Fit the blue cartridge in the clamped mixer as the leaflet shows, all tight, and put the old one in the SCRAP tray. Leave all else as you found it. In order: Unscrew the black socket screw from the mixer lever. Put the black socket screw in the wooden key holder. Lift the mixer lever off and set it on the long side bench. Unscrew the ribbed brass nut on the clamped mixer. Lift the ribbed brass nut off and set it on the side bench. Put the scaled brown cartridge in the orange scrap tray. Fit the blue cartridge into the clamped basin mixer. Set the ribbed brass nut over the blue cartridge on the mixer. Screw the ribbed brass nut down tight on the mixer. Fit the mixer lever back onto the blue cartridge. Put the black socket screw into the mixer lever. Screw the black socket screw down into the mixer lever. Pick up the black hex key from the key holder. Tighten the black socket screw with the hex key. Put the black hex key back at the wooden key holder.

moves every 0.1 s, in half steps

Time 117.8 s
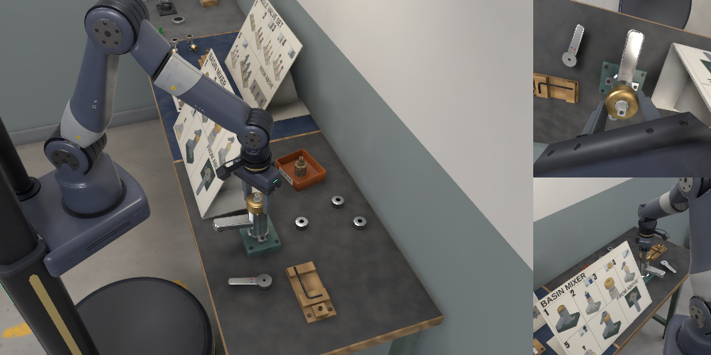C544 R494718451500600500434500575053e431603461

R496502500500612502500
R496502500502612502500
R496502500502610500500
R496502502502612500500
R496502502502612502500
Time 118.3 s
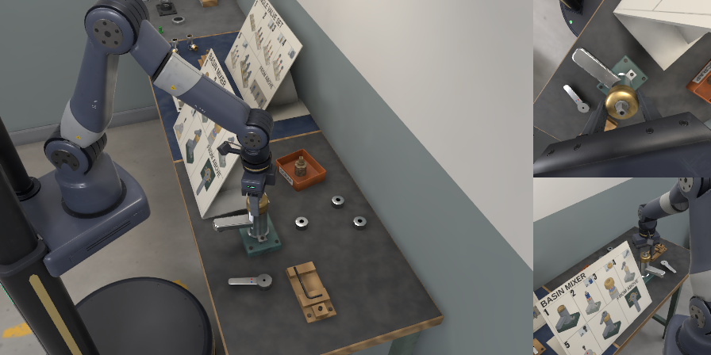C544 R494718451500600500520500598053e431603461

R496504502502604502511
R496504502502566500500
R496502502500526500500
R498498500500506500500
hold
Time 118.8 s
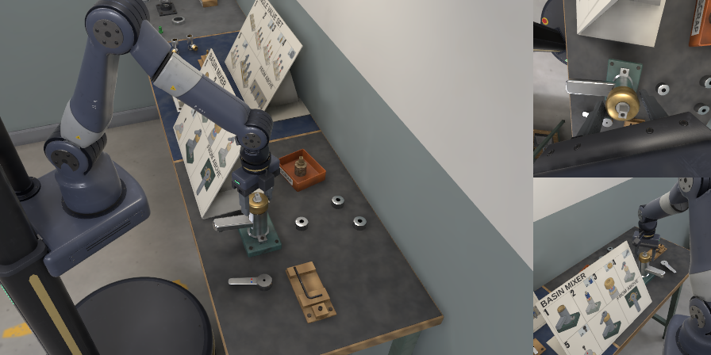C544 R494719451500600500573500569064e431604461

hold
hold
hold
R500500500500456500500
R500500500500412500500
R498498500500396500500
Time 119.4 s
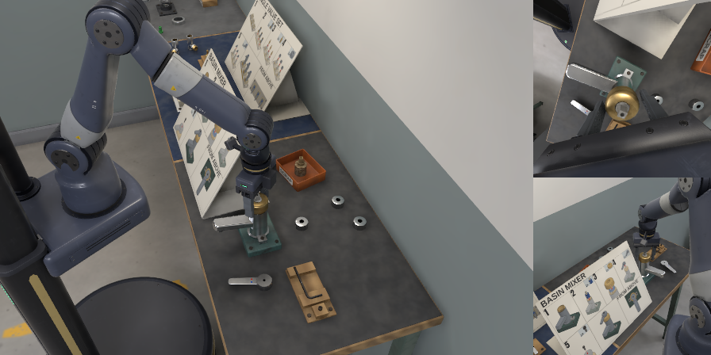C544 R494719451500600500548500588064e432604461

R498498500500394500500
R498498500500394500500
R500498500500396500500
R500498500500396500500
R500500500500392500500
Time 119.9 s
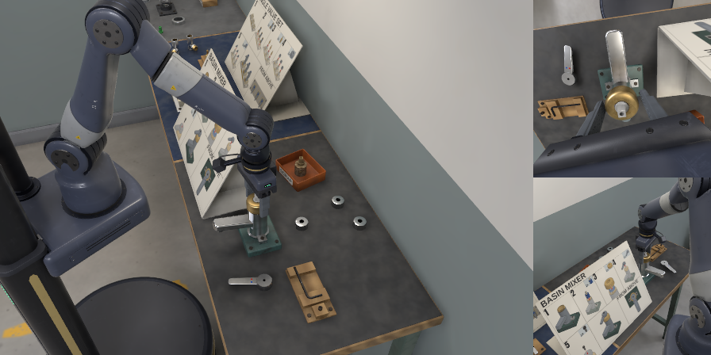C544 R494718451499600500445500583064e431604461

R498500500500394500500
R498498500500394498500
R500498500500396498500
R500498500500396500500
R500500500500392500500
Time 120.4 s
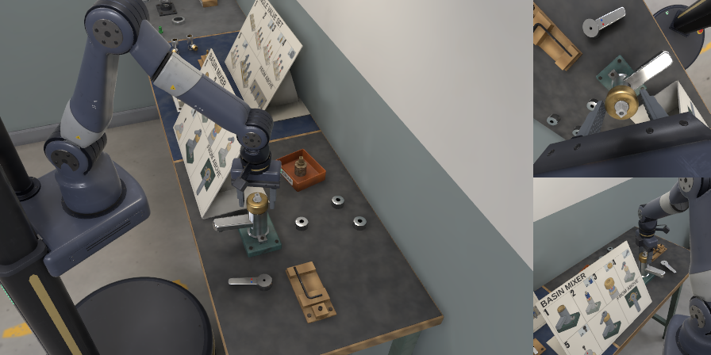C544 R494718451500600500400500499064e431603461

R498500500500394500500
R498498500500396500500
R498498500500396500500
R500498500500392500500
R500500500500402500460
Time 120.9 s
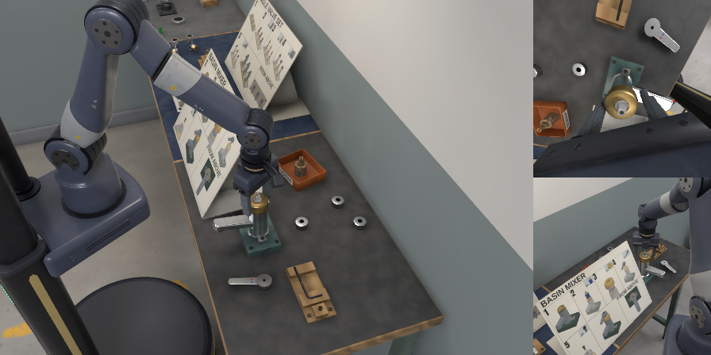C544 R494718451500600500445500417063e431603461

R500500502500438498460
R498498500500478498460
R498498500500498500490
R498498500500500500490
R498498500500500500490
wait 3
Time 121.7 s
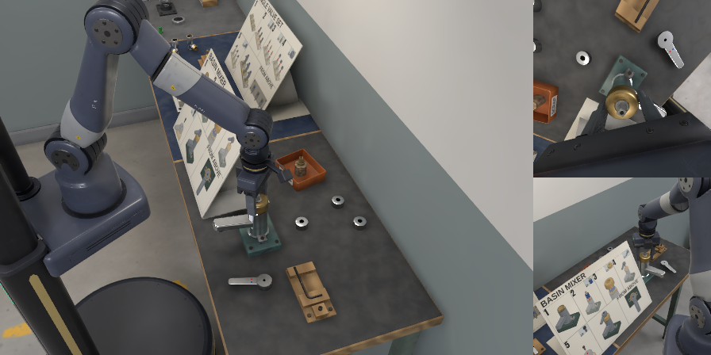C544 R494718451500600500461500408053e431603461

R498498500500544500500
R498498500500588500500
R498498500500604500500
R498498500500606500500
R498498500500604500500
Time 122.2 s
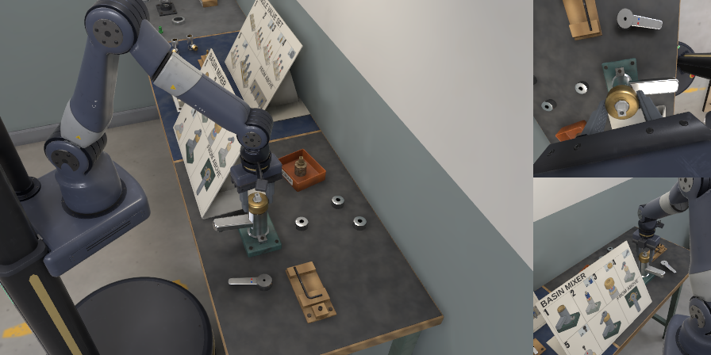C544 R494718451500600499406500465053e431603461

R498498500500604500500
R498498500500606500500
R498498500502604500500
R498498500502606500500
R496498500500606500500
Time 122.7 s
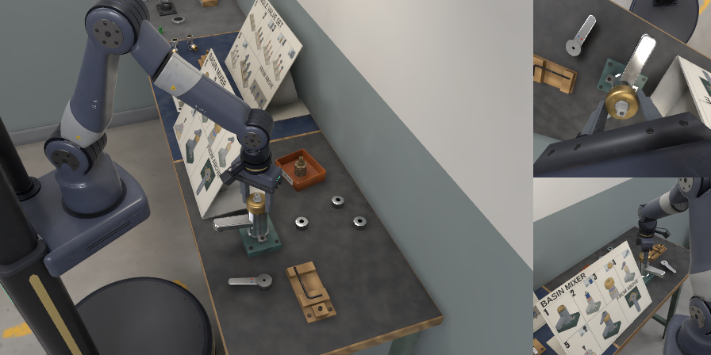C544 R494718451500600500414500551053e431603461

R496498500500606500500
R496498500500608500500
R496498500500606502500
R496498500500606500500
R496498502500606500500
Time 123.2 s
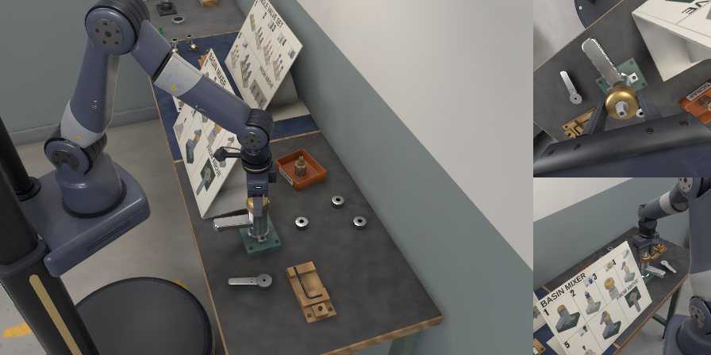C544 R494718451500600500495500600053e431603461

R496498502502606500500
R496498502502606500500
R496498502502600500511
R496498502502562500500
hold
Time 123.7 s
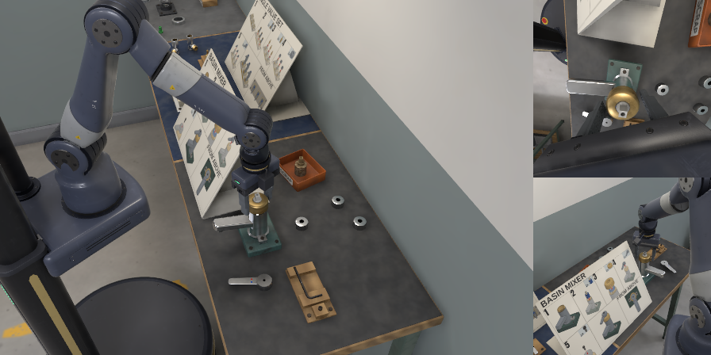C544 R494718451500600500572500569064e431603461

R500500500500504500500
hold
hold
hold
R500498500500456500500
R498498500500412500500
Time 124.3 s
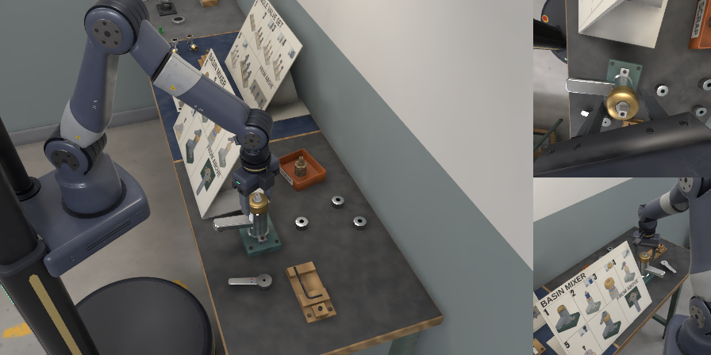C544 R494718451500600500564500577064e431603461

R498500500500396500500
R498500500500392500500
R500500500500394500500
R500498500500394500500
R500498500500396500500
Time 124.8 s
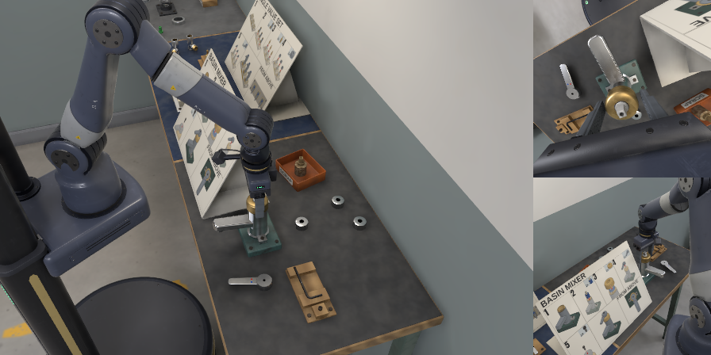C544 R494718451500600500482500598064e431603461

R498500500500394500500
R498500500500394500500
R500500500500394500500
R500498500500392498500
R498500500500392498500
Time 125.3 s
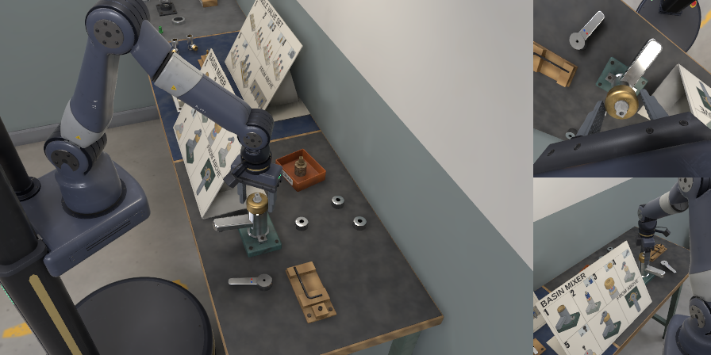C544 R494718451500600500404500529064e431603461

R498500500500396500500
R500500500500394500500
R500498500500396500500
R498498500500396500500
R498498500500394500500
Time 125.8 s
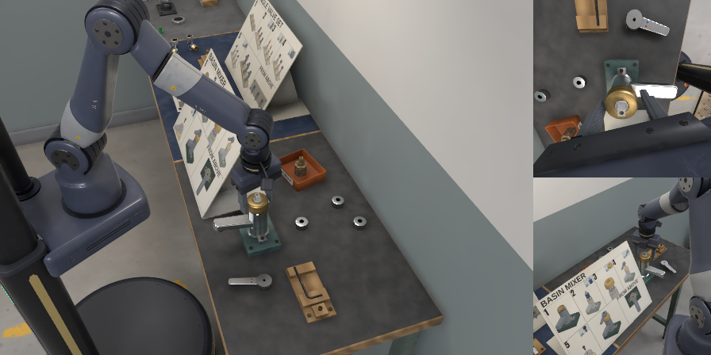C544 R494718451500600500423500437064e431603461

R500500500500402498460
R500500500500440498460
R498500500500480500460
R498498500500498500460
R498498500500500500490
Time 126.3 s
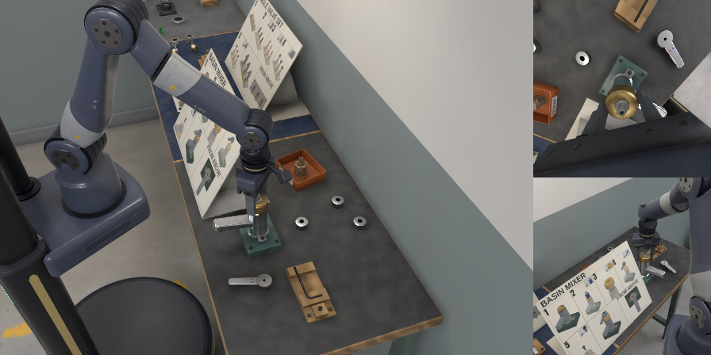C544 R494718451500600500460500408053e431603461

R498498500500500500490
R498498500500500500490
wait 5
R498498500500544500500
R498498500500588500500
R498498500500604500500
R498498500500608500500
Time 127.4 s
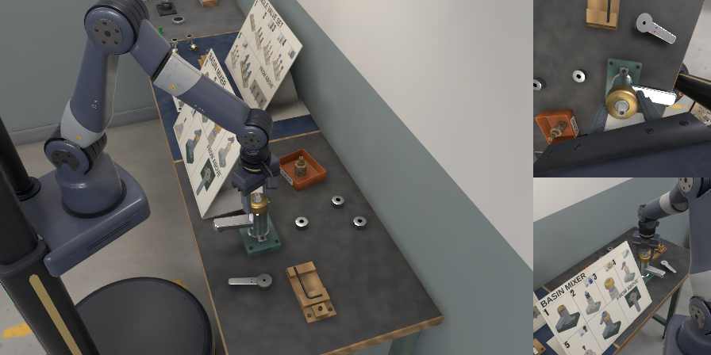C544 R494718451500600500426500432053e431603461

R498498500500604500500
R498498500500604500500
R498498500500604500500
R498498500502606500500
R496498500502606500500
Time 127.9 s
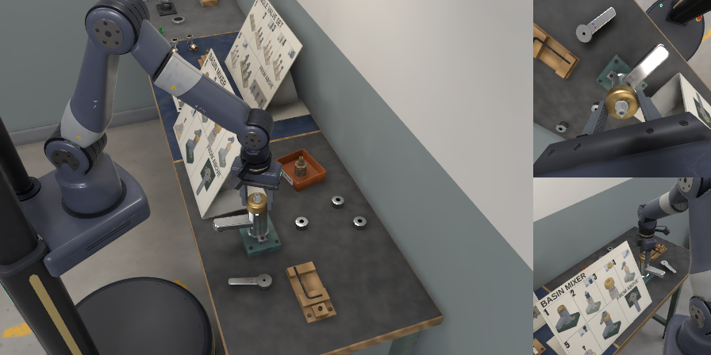C544 R494719451500600500406500533053e431603461

R496498500500606500500
R496498500500606500500
R496498500500606500500
R496498500502604500500
R496498500502606500500
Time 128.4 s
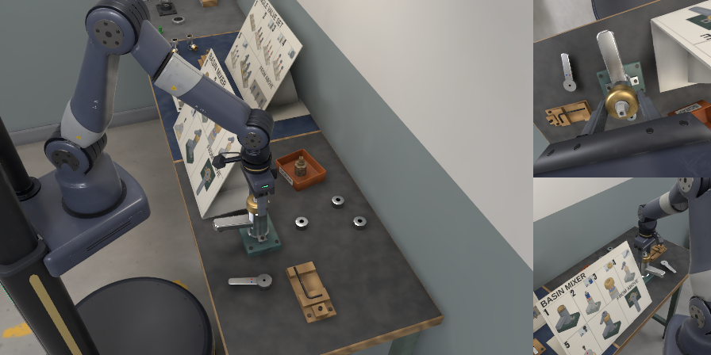C544 R494719451500600500476500597053e431604461

R496498500502606500500
R496498502502606502500
R496498502502608500500
R496498502502598500512
R496498502502562500500
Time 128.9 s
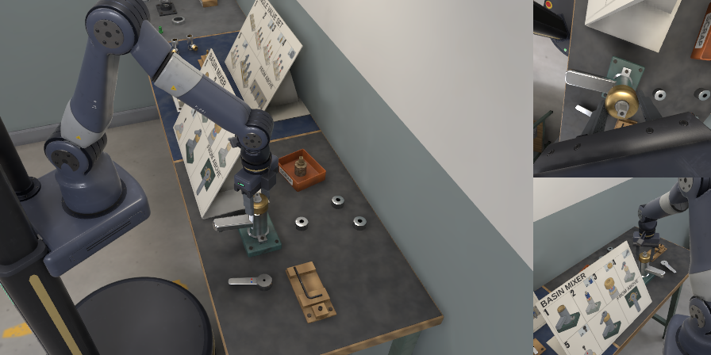C544 R494719451500600500566500575057e431604461

R498498502502524500500
hold
hold
hold
hold
R498500500500456500500
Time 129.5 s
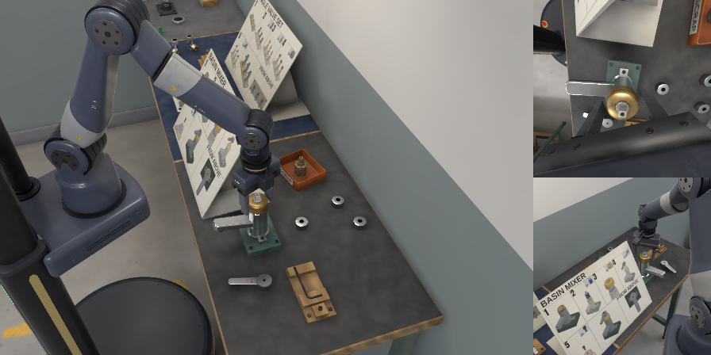C544 R494718451500600501574500567065e431604461

R498500500500412500500
R498500500500396500500
R500500500500394498500
R500498500500392498500
R498498500500396500500
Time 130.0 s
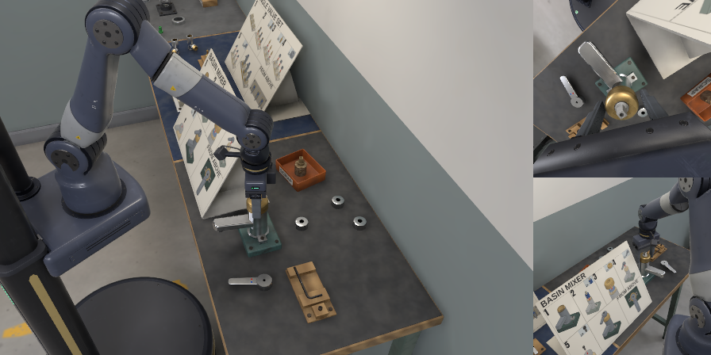C544 R494719451500600501502499600065e431604461

R498498500498396500500
R500500500500396500500
R500500500500394500500
R500500500500396500500
R498498500500394498500
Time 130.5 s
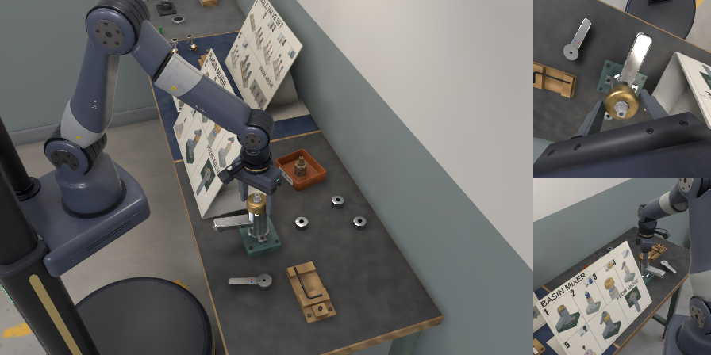C544 R494719451499600500418500557065e432604461

R498498500500396498500
R498500500500396500500
R500500500500394500500
R500500500500396500500
R500498500500396500500
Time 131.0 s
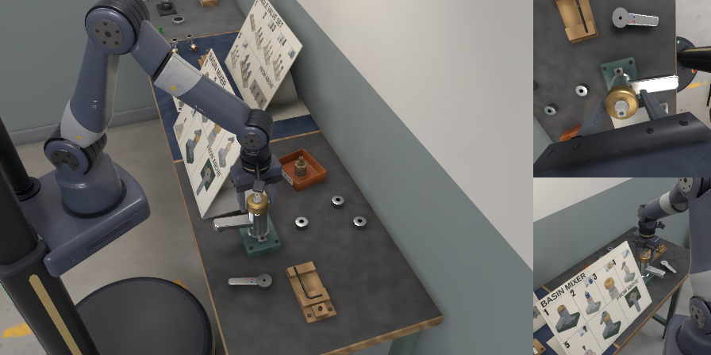C544 R494719451500600500407500463065e431604461

R500498500500394500500
R498500500500402498460
R498500500500438498460
R498498500500480500460
R500498500500498500460
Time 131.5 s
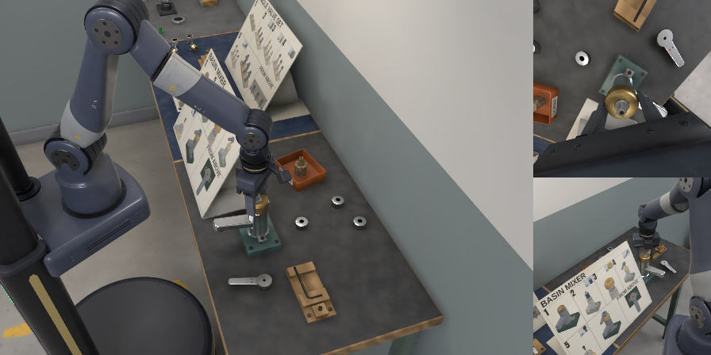C544 R494719451500600500459500409054e431603461

R500498500500500500490
R500498500500500500490
R500498500500500500490
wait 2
R500498500500544500500
R500498500500588500500
R500498500500606500500
R500498500500606500500
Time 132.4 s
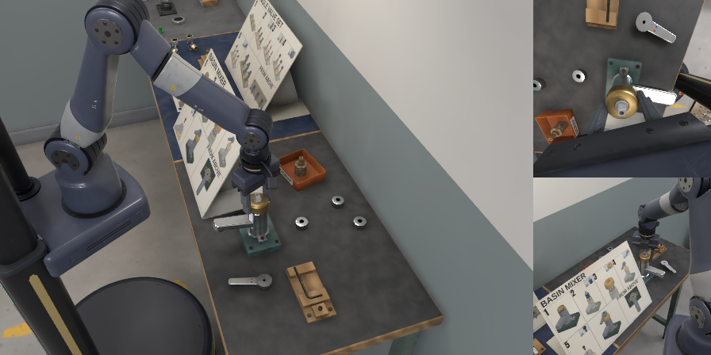C544 R494719451500600500420500441053e431603461

R498498498500606500500
R498498498500606500500
R498498498500606500500
R498498498500604500500
R496498498500604500500
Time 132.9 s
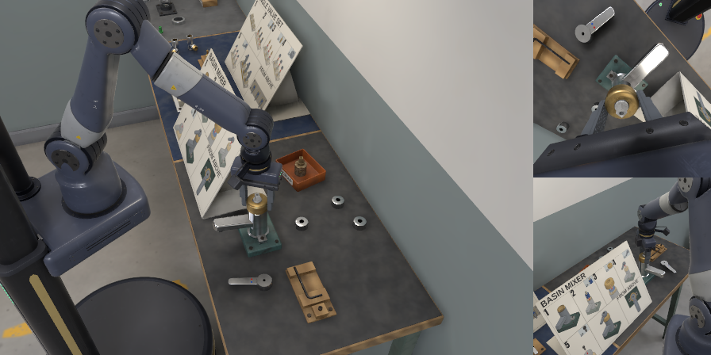C544 R494719451500600500406500534053e431604461

R496498498500606500500
R496498498500608502500
R496498500502608502500
R496498500502606500500
R494498500502606500500
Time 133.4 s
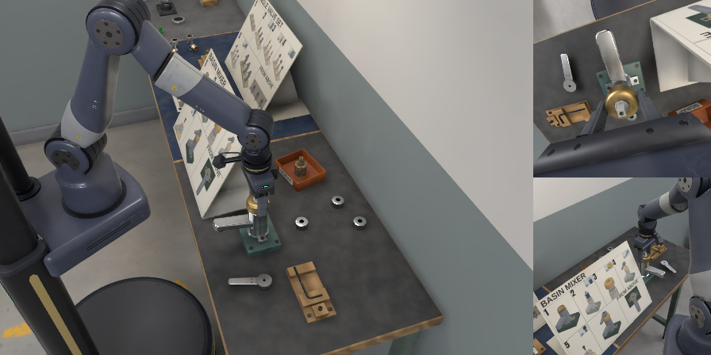C544 R494719451500600500477500597053e432604461

R494498500502604502500
R494498500502606502500
R494498502502608502500
R494498502502598500511
R494498502502562500500
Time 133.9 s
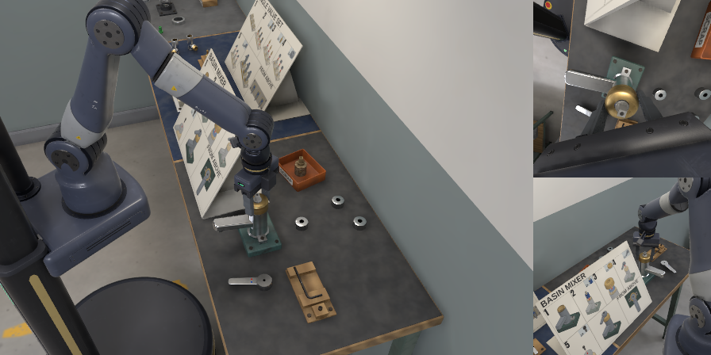C544 R494719451500600500567500574058e431604461

R498498502502524500500
hold
hold
R498500500
hold
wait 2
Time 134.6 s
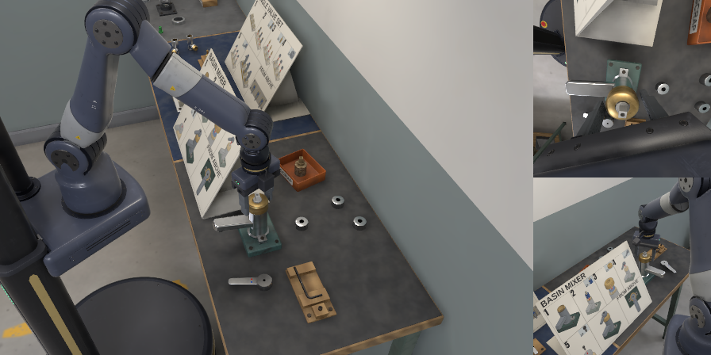C544 R494719451500600501574499567064e431604461

R498500500500456500500
R498500500500412500500
R500500500498396500500
R500498500498394500500
R500498500500394500500
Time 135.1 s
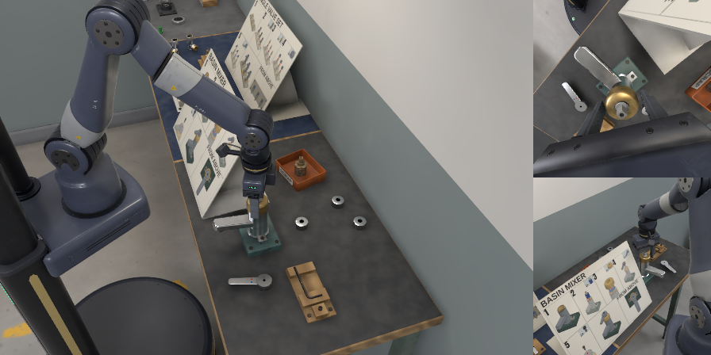C544 R494719451500600500503500600064e432604461

R498498500502394500500
R498500500500396500500
R498500500500394500500
R500500500500394500500
R500500500500392498500
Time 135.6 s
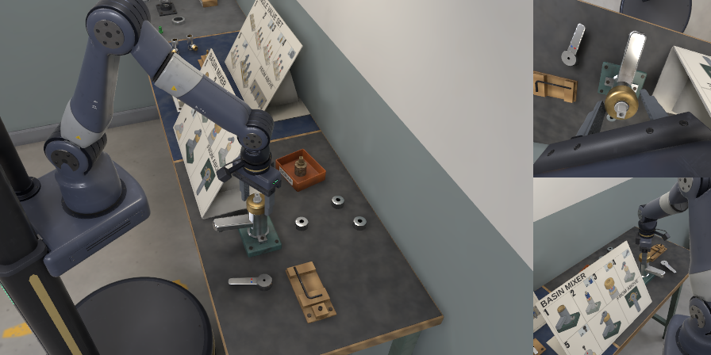C544 R494719451499600500418500557064e432604461

R500498500500394498500
R498498500500396500500
R498498500500394500500
R498500500500396500500
R500500500500396500500
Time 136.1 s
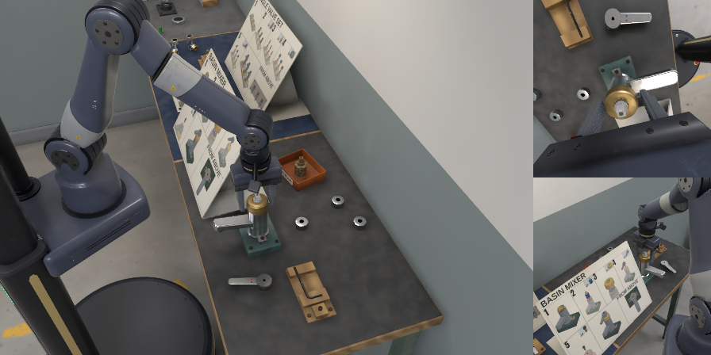C544 R494719451500600500404500473064e431604461

R500500500500394500500
R500498500500396498500
R498498500500402498460
R498500500500440500460
R500500500500478500460
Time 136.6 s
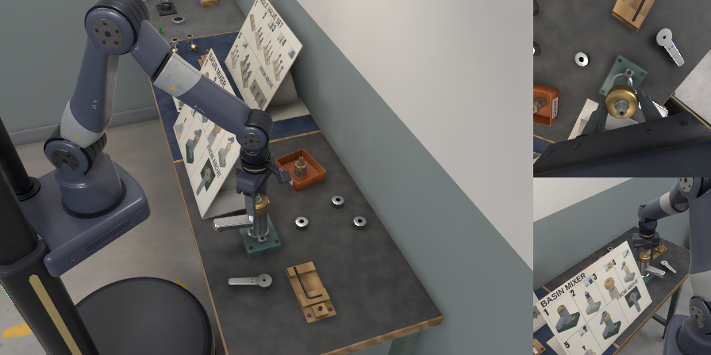C544 R494719451500600500459500409053e431603461

R500500500500498500460
R500500500500502500490
R500500500500500500490
R500500500500500500490
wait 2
R500500500500544500500
R500500500500588500500
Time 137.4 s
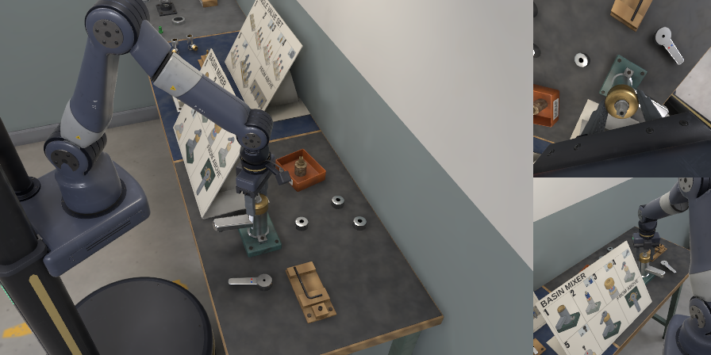C544 R494719451500600500456500410053e431604461

R500500500500606500500
R498500500500606500500
R498500500500606500500
R498500500500606500500
R498500498500604500500
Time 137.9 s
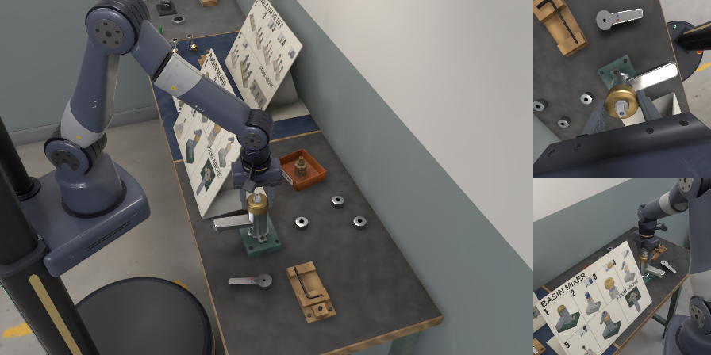C544 R494719451500600500400500496053e431604461

R498500498500606500500
R496500498500606500500
R496500500500608500500
R496500500500606502500
R496500500500606502500
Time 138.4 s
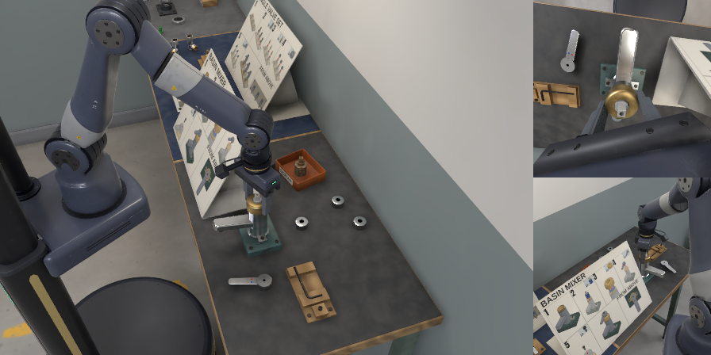C544 R494719451500600500441500581053e432604461

R496500500500606500500
R496500500502606500500
R496500500502606500500
R496500502502604502500
R496500502502604502500
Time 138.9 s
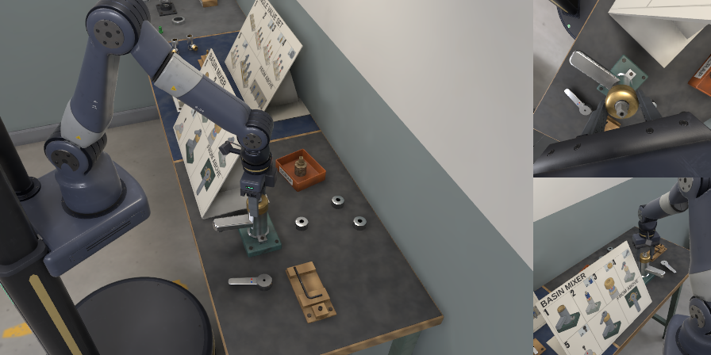C544 R494719451500600500536500593053e432604461

R496500502502598502512
R496500502502564500500
R496498502500526500500
R498498500
hold
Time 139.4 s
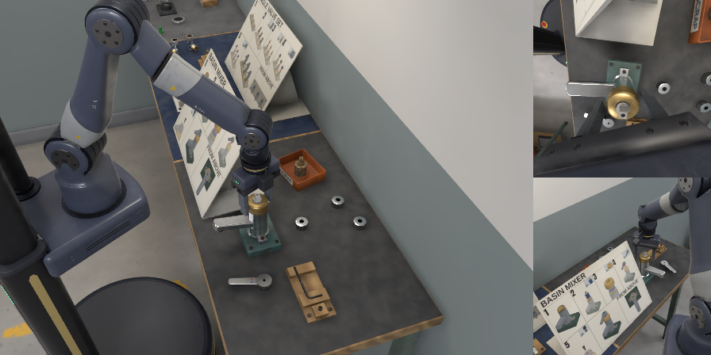C544 R494719451500600500575500566065e431604461

hold
hold
R500500500502456500500
R500500500502412500500
R498498500500396500500
R498498500498394500500
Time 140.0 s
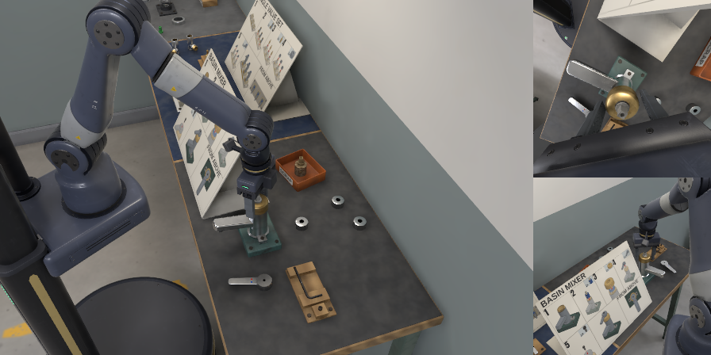C544 R494719451500600501542500591065e432604461

R498500500500394498500
R500500500500394500500
R500498500500396500500
R500498502500394500500
R498500500500394500500
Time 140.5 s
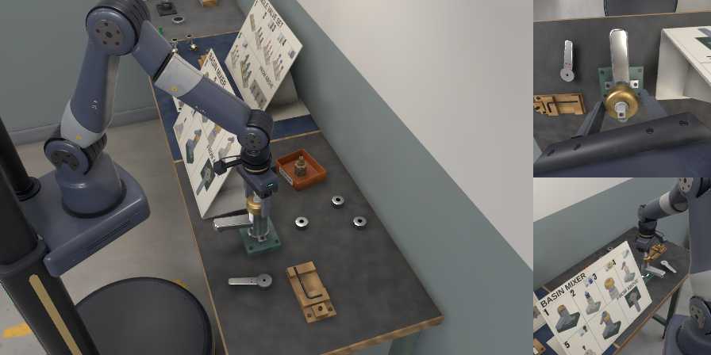C544 R494719451500600500439500579065e432604461

R498500500500396500500
R498500500500394500500
R500500500500396498500
R500498500500394498500
R498498500500394500500
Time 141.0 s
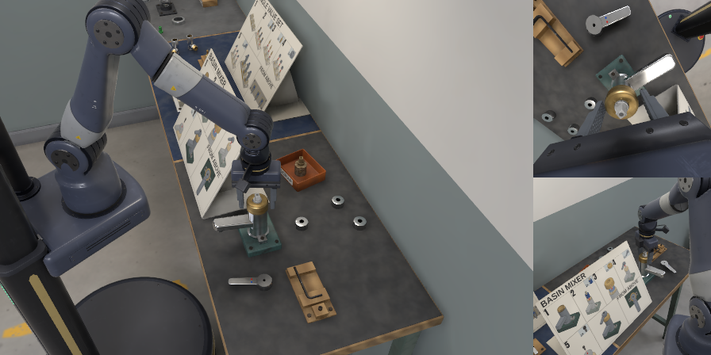C544 R494719451500600500400500503065e432604461

R498500500500394500500
R500500500500396500500
R500500500500394500500
R500498500500402500460
R498498500500436500460
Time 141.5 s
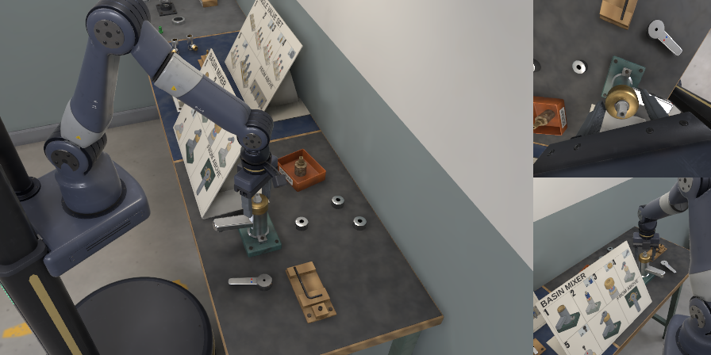C544 R494719451500600500450500414063e432604461

R498498500500480498460
R498500500500498498460
R498500500500500500490
R498500500500500500490
R498500500500502500490
hold
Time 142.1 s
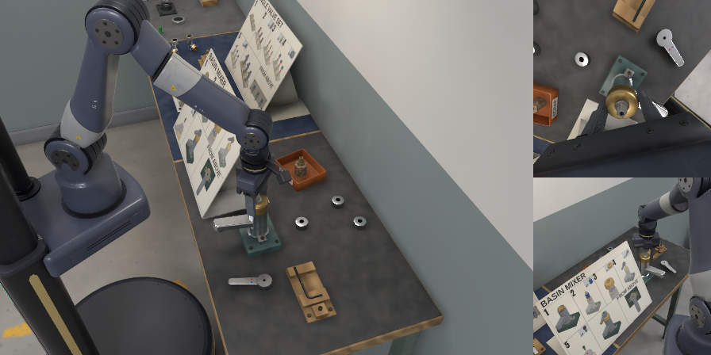C544 R494719451500600499458500409053e431603461

hold
hold
R498500500500544500500
R498500500500590500500
R498500500500608500500
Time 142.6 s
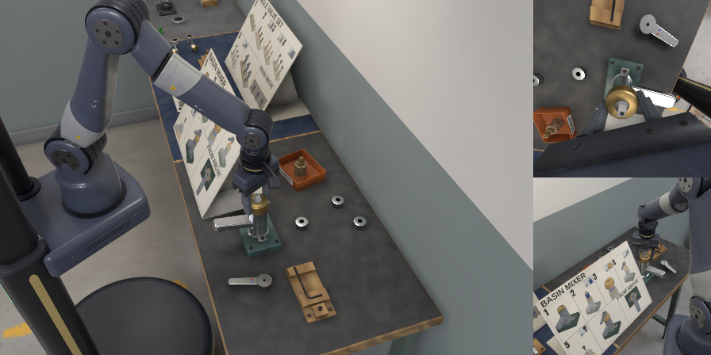C544 R494719451500600499430500428053e431603461

R498500500502608500500
R498500500502610500500
R498500500500610500500
R498500500500610500500
R498500500500608500500
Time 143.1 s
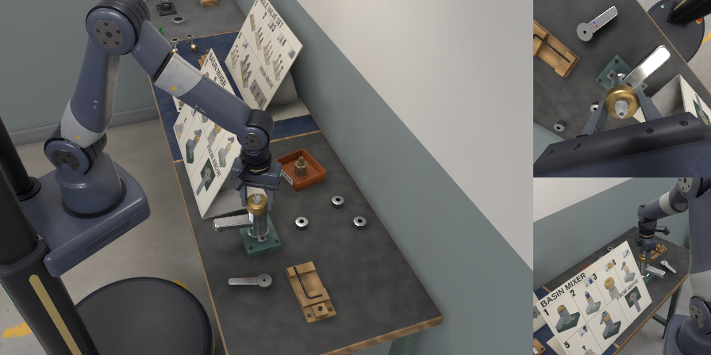C544 R494719451500600500405500531053e432604461

R496500500500610500500
R496500500500610500500
R496500500500610500500
R496500500500604500500
R496500500500590500500
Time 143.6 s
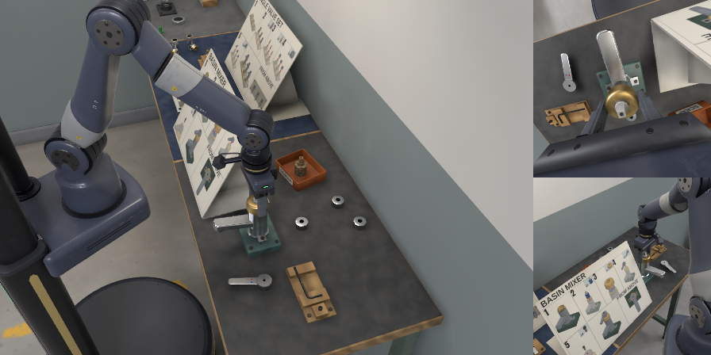C544 R494719451500600500466500594053e432604461

R496500500502570500500
R496500500502564500500
R498500502500562500500
R498500502500560500500
R498500500500564500500
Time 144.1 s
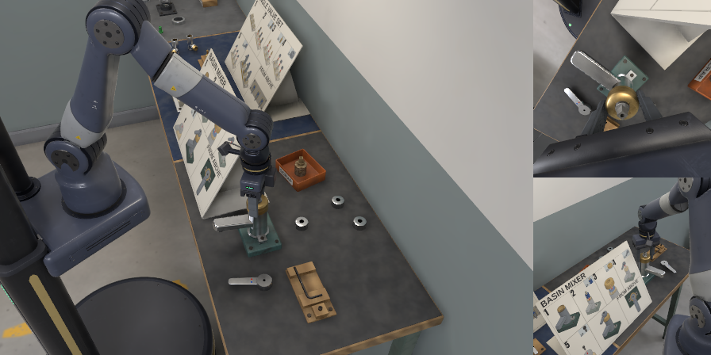C544 R494719451500600500530500595054e432604461

R498498500502566500500
R500498500500558500500
R500498500500538500500
hold
hold
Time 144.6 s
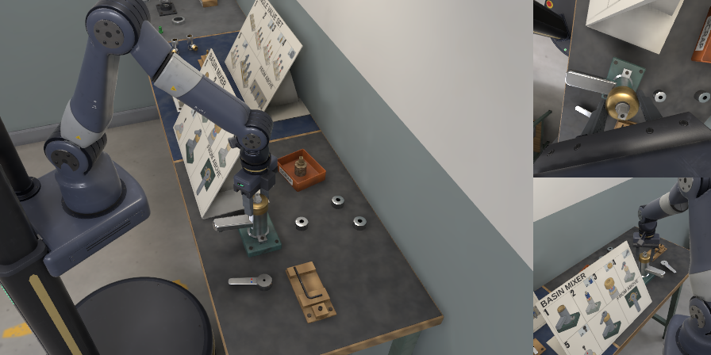C544 R494719451500600500559500581053e432604461

hold
R500498500500504500511
hold
R500500500500504500500
hold
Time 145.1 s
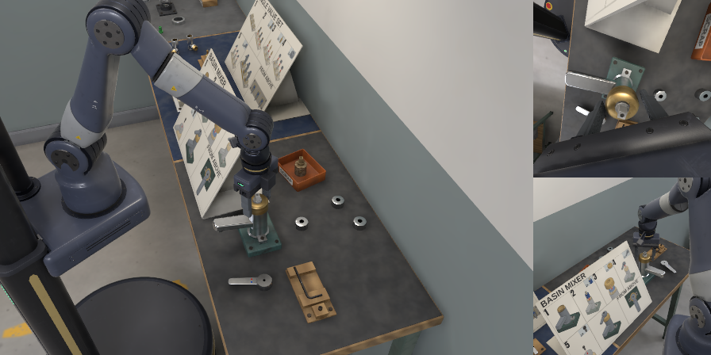C544 R494719451500600500560500580064e432604461

hold
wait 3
R498478500
R498456500
R498444500
R498446498502502500497
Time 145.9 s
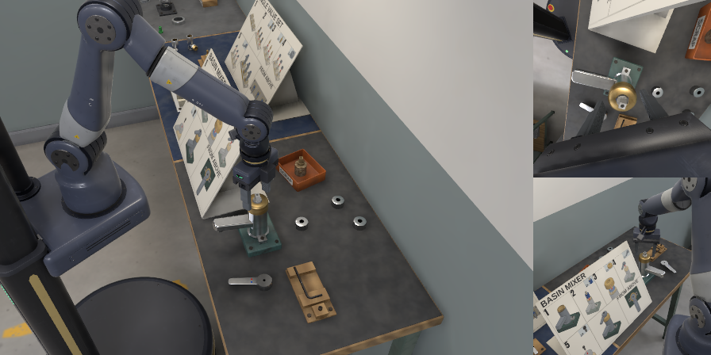C544 R494712451500600500561500579064e427601462

R498460490506516498500
R496480482510532496500
R495500474514550496500
R495516468518558494500
R495524462520562493500
